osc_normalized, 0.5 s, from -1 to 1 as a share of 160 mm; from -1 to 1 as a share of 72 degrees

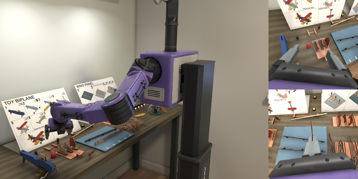R 422 4 129, 63 12 -77, 19 -98 0, 2. L 432 420 147, 57 -31 -76, -48 -88 0, 94. Base. Camera -497 1136 628, 55 -81 -22, -83 -56 1

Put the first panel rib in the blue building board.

[0.030, 0.695, -0.051, -0.002, -0.005, -0.096, 0.99, 0.000, 0.000, 0.000, 0.000, 0.000, 0.000, -1.00, 0.000, 0.000, 0.000]
